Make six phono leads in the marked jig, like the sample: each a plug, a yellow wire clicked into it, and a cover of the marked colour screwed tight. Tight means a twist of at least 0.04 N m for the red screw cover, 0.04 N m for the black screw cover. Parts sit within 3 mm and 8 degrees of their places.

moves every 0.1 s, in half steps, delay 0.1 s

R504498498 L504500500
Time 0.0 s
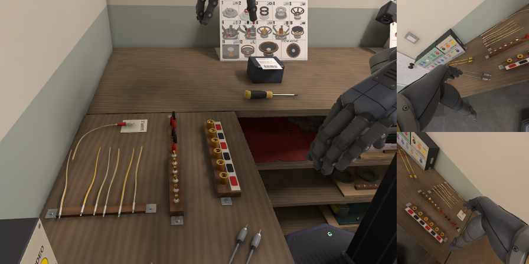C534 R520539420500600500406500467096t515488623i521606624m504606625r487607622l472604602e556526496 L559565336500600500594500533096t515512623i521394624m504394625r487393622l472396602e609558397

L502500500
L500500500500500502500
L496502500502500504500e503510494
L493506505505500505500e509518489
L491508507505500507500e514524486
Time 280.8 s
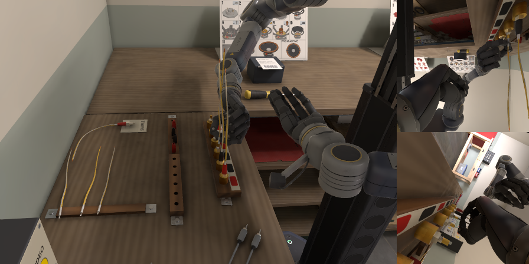C534 R517605396438530427577505437000t518540607i520554609m507546562r490543556l478542550e554557515 L546575395454454576461434436000t515459623i522449626m504450625r488449622l473447609e634573315

Rt500496500i500504500
Rt500494500i500506500m500500501r500500501l500499501
Rt499494500i498507500m500498506r500497503l501498503
R513496508i498504499m500498508r500499505l500499504
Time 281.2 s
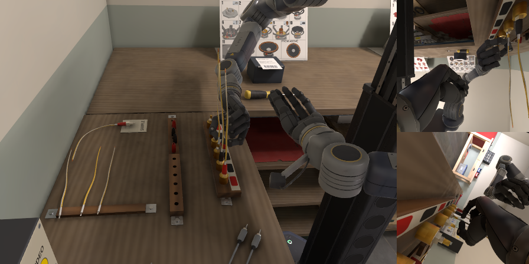C534 R517605396438530427577505437002t518535607i520559609m507545562r490543556l478542551e554557515 L546575395454454576461434436000t515459623i522449626m504450625r488449622l473447609e634573315

R525488521m499500506r500498504l501498504
R521478540504492498500m499500506r500499506l501499505
R509474553511482495500t500500499m500500505l500500503
R483474557517472490500m500500502r500500504l500500503e448412519
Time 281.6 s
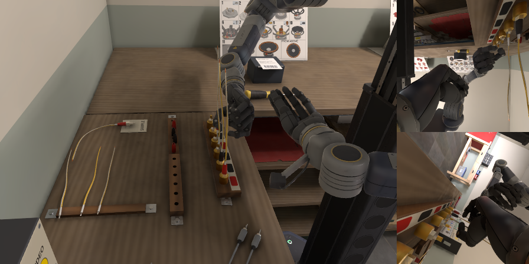C534 R521602402442533425580506440005t518532607i518562608m506544571r490540563l479539557e558552518 L546575395454454576461434436000t515459623i522449626m504450625r488449622l473447609e634573315

R457472556520466485500m500500502e419410500
R440472550522462483500
R437476540524462485500r500500501l501500501
R445480531523464487500
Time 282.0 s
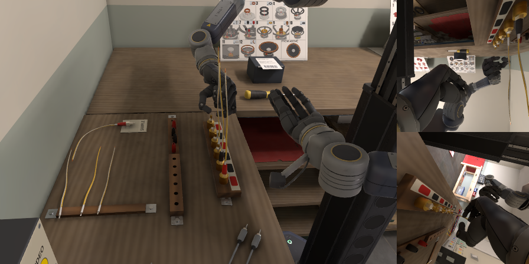C534 R512597414467550420593504465005t518533606i518562608m506544574r490540565l478539559e542531518 L546575395454454576461434436000t515459623i522449626m504450625r488449622l473447609e634573315

R457482524519468488500
R475488513513480492500
R493496505
R502500502500498500500
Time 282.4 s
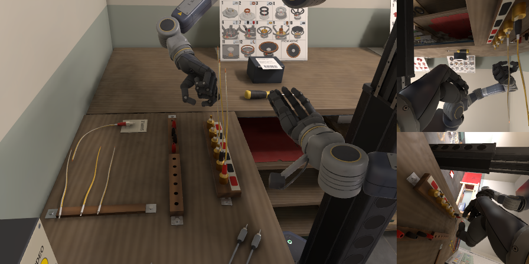C534 R504594418487562422599500484005t518533606i518562608m506544574r490540566l479539559e526522510 L546575395454454576461434436000t515459623i522449626m504450625r488449622l473447609e634573315

hold
hold
hold
hold
R504500498
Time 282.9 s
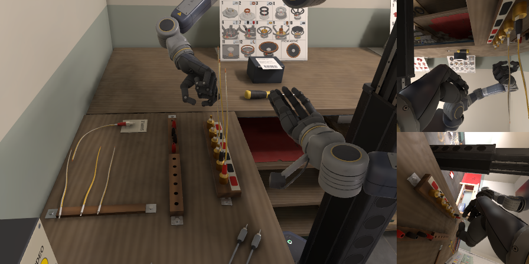C534 R504595419488562422599500484005t518533606i518562608m506544574r490540566l479539559e525522510 L546575395454454576461434436000t515459623i522449626m504450625r488449622l473447609e634573315

hold
hold
hold
Rt500499501i500501501
Rt500494507i498507509
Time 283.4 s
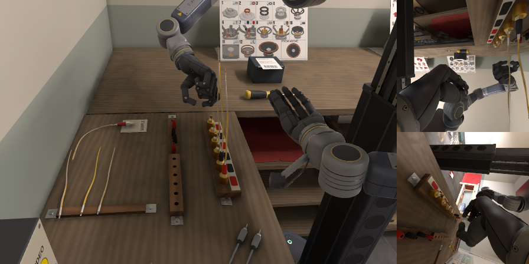C534 R505595418488562422599500484005t518533606i518562608m506544574r490540566l479539559e525522510 L546575395454454576461434436000t515459623i522449626m504450625r488449622l473447609e634573315

R502498498t500480517i497523517
Rt499468517i497536514
Rt498465509i499532505
Rt498476500
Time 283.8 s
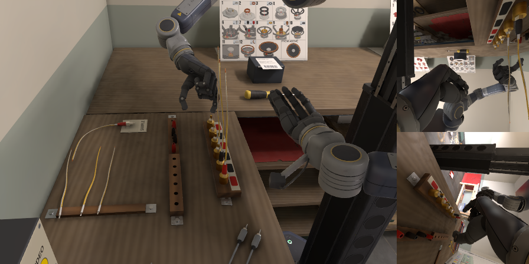C534 R504595418488562422599500484048t517506625i515594626m506544574r490540566l479539559e525522510 L546575395454454576461434436000t515459623i522449626m504450625r488449622l473447609e634573315

Rt498487498i500507498
Ri500502499
hold
hold
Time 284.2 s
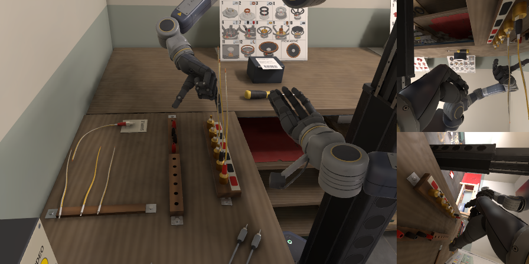C534 R504595418488562422599500484072t515488623i515605624m506544574r490540566l479539559e525522510 L546575395454454576461434436000t515459623i522449626m504450625r488449622l473447609e634573315

R498504502500498500500t500508502i500493502
R493508505500494500500t500516502i500482502
R487510508500492500500t500515501
R485510510500490500500t500511500i500489500
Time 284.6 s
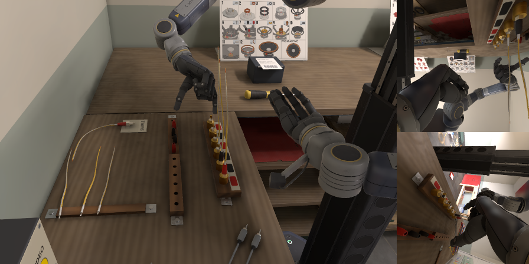C534 R503596419490561422599500487054t515499625i515592626m506544574r490540566l479539559e524523509 L546575395454454576461434436000t515459623i522449626m504450625r488449622l473447609e634573315

R483514512500490500500t500509500i500490500
R483516512500490500500t500512500i500489500
R481516512500488500500t500510500i500489500
R479516513500488502500t500509500i500488500
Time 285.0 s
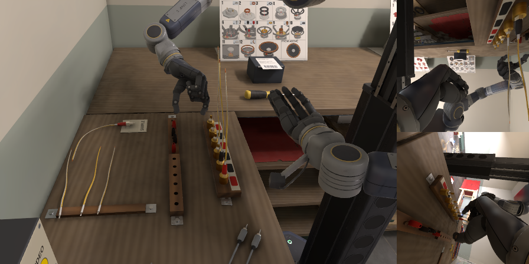C534 R499599422496561421600500495033t515513625i515578626m506544574r490540566l479539559e521525506 L546575395454454576461434436000t515459623i522449626m504450625r488449622l473447609e634573315

R477518513502490502500t500508500i500487500
R477518513502488500500t500509500i500493500
R477518513500488500500t500511500i500495500
R479518513500490500500t501510498i502488497m500500499r500500499
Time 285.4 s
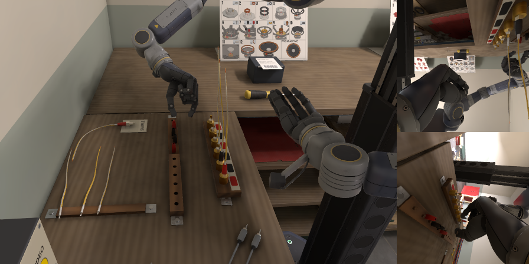C534 R494603425503562421600500504017t515523625i515566626m506544574r490540566l479539559e516528502 L546575395454454576461434436000t515459623i522449626m504450625r488449622l473447609e634573315

R481516512500490500500t500503499i500498499m499500500r500501500
R481516512500490500500t500501500m500500501r500500501
R481514510500490502500i499505501m500500501r500500501
R483512510500490502500
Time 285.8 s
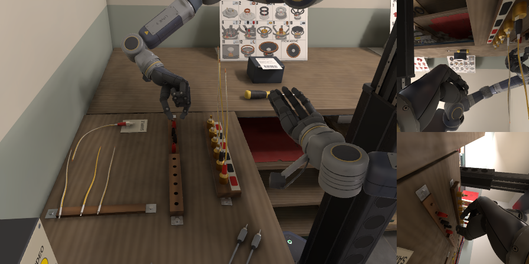C534 R489607428510561421599500512009t515529624i515562625m506544575r490540566l479539559e512532497 L546575395454454576461434436000t515459623i522449626m504450625r488449622l473447609e634573315

R487510508500490500500
R493508505502492500500
R496504502
hold
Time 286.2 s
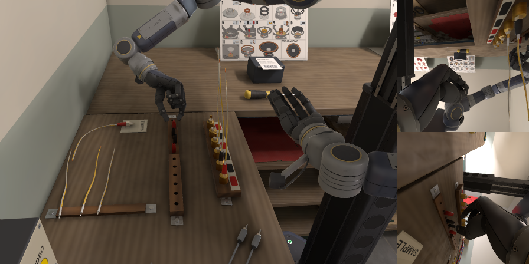C534 R487609429515562423598500519009t515529625i515563625m506544575r490540567l479539559e508534492 L546575395454454576461434436000t515459623i522449626m504450625r488449622l473447609e634573315

hold
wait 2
R501504496
R503510492
R504518485498500500500
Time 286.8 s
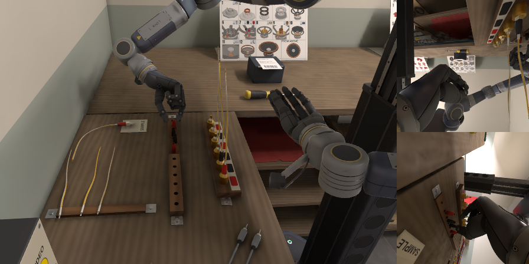C534 R487610429515562423598500518009t515529625i515563625m506544575r490540567l479539559e508535492 L546575395454454576461434436000t515459623i522449626m504450625r488449622l473447609e634573315

R504524483
R504524483
R504520485
R505514491
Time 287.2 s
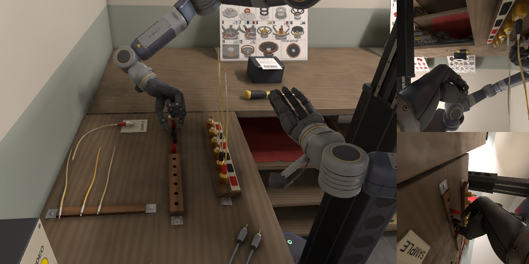C534 R487615426515561422598500518009t515529625i515563625m506544575r490540567l479539559e507538489 L546575395454454576461434436000t515459623i522449626m504450625r488449622l473447609e634573315

R503506496
R502502498
hold
hold
hold
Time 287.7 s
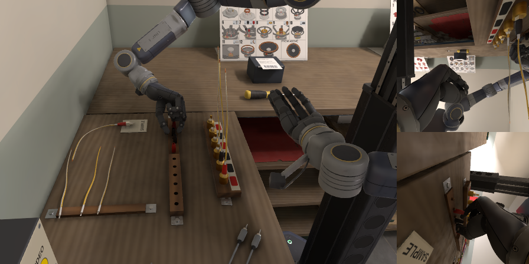C534 R487617425515561422598500518009t515529625i515563625m506544575r490540567l479539559e507540488 L546575395454454576461434436000t515459623i522449626m504450625r488449622l473447609e634573315

Rt500506500i500496501
hold
Rt500506500i501494500
Rt500505500i501492500
Rt500503500i501494500
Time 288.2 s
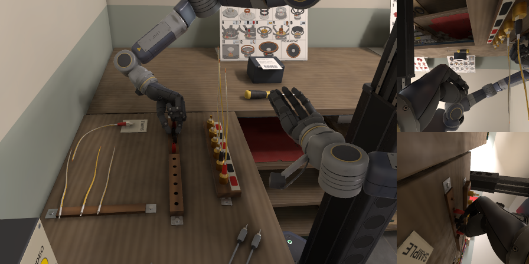C534 R487617425515561422598500518001t515535625i516559626m506544575r490540567l479539559e507540488 L546575395454454576461434436000t515459623i522449626m504450625r488449622l473447609e634573315

Rt500504498i501494497m500500499r500500499
Rt500507497i501493496m500500497r500500497l500500497
Rt501508497
Ri501495498m500500497r500500497
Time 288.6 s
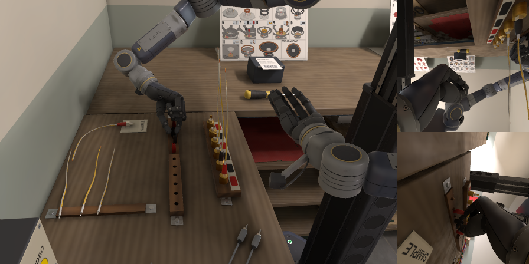C534 R487617425515561422598500518000t515535624i516557625m506544573r490540565l479539558e507540488 L546575395454454576461434436000t515459623i522449626m504450625r488449622l473447609e634573315

Rm500500497r500500497l500500498
Rt501506498m500500497r500500497l500500498
hold
R502494500m500500497r500501498l500501498
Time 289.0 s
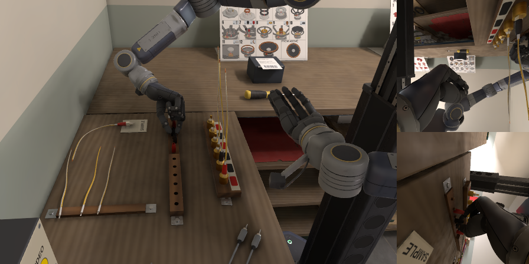C534 R487617425515561422598500518000t515536624i516558626m506544569r490540561l479539555e507540488 L546575395454454576461434436000t515459623i522449626m504450625r488449622l473447609e634573315

R502488500
R502480500
R502474500m500500498r500501498
R503464496500502500500e501472510
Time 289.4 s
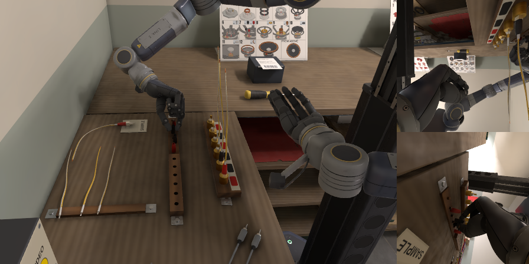C534 R487614425515561422598500518000t515536624i516558626m506544567r490541559l478540553e507538489 L546575395454454576461434436000t515459623i522449626m504450625r488449622l473447609e634573315

R505452491500506500500
R506434487498510500500
R510418483498514500500
R511406478498514500500
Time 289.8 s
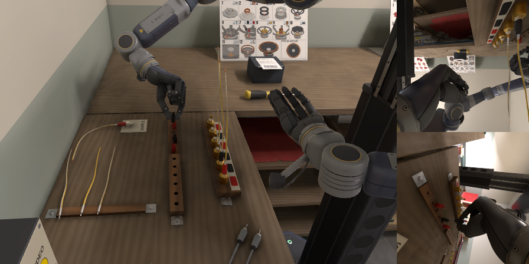C534 R488602422510561421599500513000t515536624i516558626m506544566r490542558l478540553e509531493 L546575395454454576461434436000t515459623i522449626m504450625r488449622l473447609e634573315

R513394472498514500500
R516386466498516500500e525432523
R522382463496516499500e529430521
R528380462496516499500e535446524
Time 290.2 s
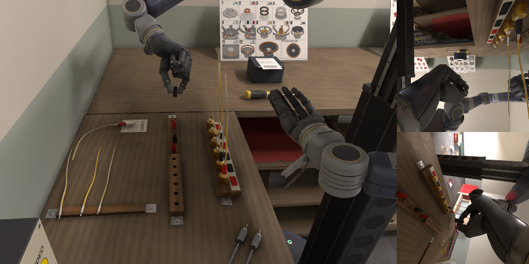C534 R490578416500560420600501501000t515536624i516558626m506544566r490542558l478540553e514517500 L546575395454454576461434436000t515459623i522449626m504450625r488449622l473447609e634573315

R534380464498516498500e540484533
R540382469496516500500e541512537
R545388474496516500500e541512535
R554406477496514500500e534512526
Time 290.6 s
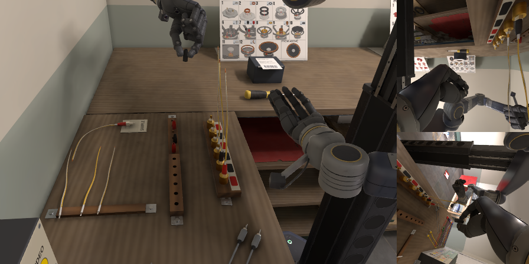C534 R498552408490559420599501488000t515536624i516558626m506544566r490542558l478540553e523511507 L546575395454454576461434436000t515459623i522449626m504450625r488449622l473447609e634573315

R562426478496514500500t502506499e533508522
R564458478496514499500e535502522
R560498480498512498500e531502518
R543516487498508500500
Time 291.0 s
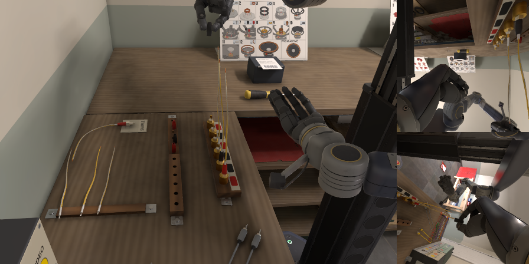C534 R510539404482558420597500478000t516536624i516558626m506544566r490542558l478540553e531511512 L546575395454454576461434436000t515459623i522449626m504450625r488449622l473447609e634573315

R519510494
hold
R502500500
hold
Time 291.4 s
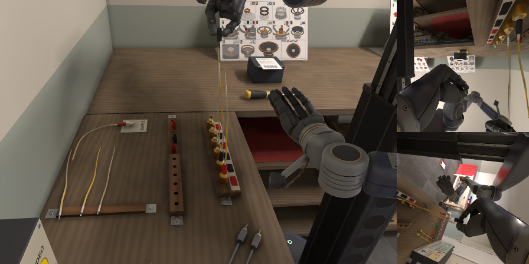C534 R514541403480557421597500475000t516536624i516558626m506544566r490542558l478540553e534512514 L546575395454454576461434436000t515459623i522449626m504450625r488449622l473447609e634573315

hold
R502500498
R502502498
R502506498
R502510500
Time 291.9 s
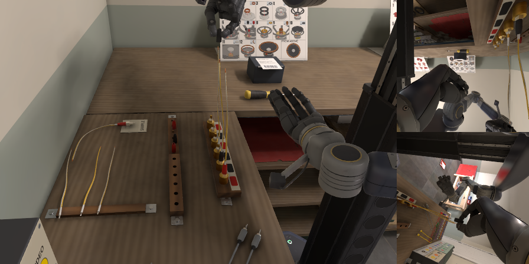C534 R514542402480557420597500475000t516536624i516558626m506544566r490542558l478540553e533512514 L546575395454454576461434436000t515459623i522449626m504450625r488449622l473447609e634573315

R502514500
R502516500
R504516500
R504518500
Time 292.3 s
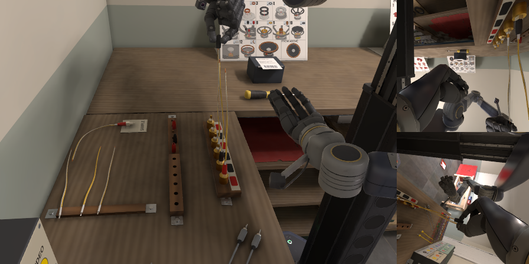C534 R514545402480557420597500475000t516536624i516558626m506544566r490542558l478540553e533514514 L546575395454454576461434436000t515459623i522449626m504450625r488449622l473447609e634573315

R508524499
R514530498
R518534498
R518534498
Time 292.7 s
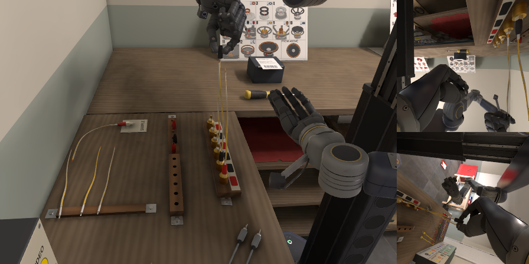C534 R516551402480557420597500475000t516536624i516558626m506544566r490542558l478540553e533516514 L546575395454454576461434436000t515459623i522449626m504450625r488449622l473447609e634573315

R512522499
hold
hold
hold
R502512498500488500500t500508497i501492497m500500499l500501499
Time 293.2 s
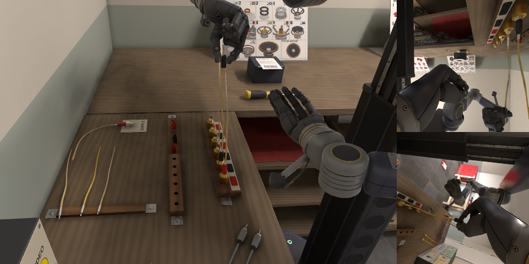C534 R517555402480557420597500475000t516536624i516558626m506544566r490542558l478540553e534519515 L546575395454454576461434436000t515459623i522449626m504450625r488449622l473447609e634573315

R500530498500476500500m500501498r499501499
R497548494502462500500t500509497i501491497l500501498
R495564493502450500500r500501498
R495576491502446500500m500500499
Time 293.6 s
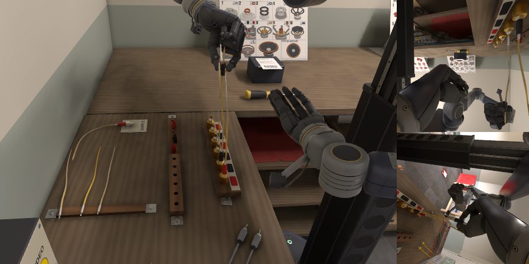C534 R517561401494557418600500492000t516536624i516557625m506545564r490542557l478542552e526523510 L546575395454454576461434436000t515459623i522449626m504450625r488449622l473447609e634573315

R497584488502446502500
R497586490504446501500
R497582490504446501500
R497576490502448502500
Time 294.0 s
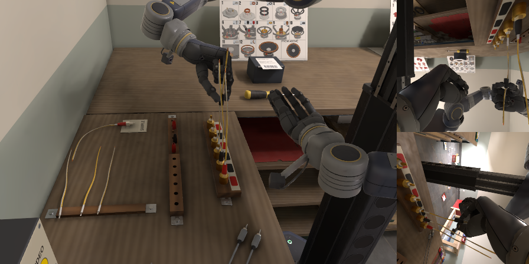C534 R517579400528558423594500534000t516536624i516557625m506545563r490543556l478542551e509532494 L546575395454454576461434436000t515459623i522449626m504450625r488449622l473447609e634573315

R497568490502448504500
R497552492502446504500
R499540492502446504500
R499534492502448504500e471494399
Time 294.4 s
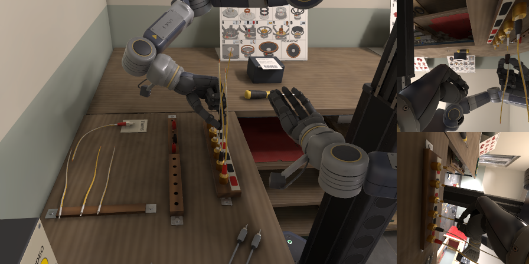C534 R517594398555559442573500569000t516536624i516557625m506545563r490543556l478542551e499538473 L546575395454454576461434436000t515459623i522449626m504450625r488449622l473447609e634573315

R499530494502448502500e477478398
R497524494500446502500e485470397
R497522492500450504500e494478404
R500520496500470504500
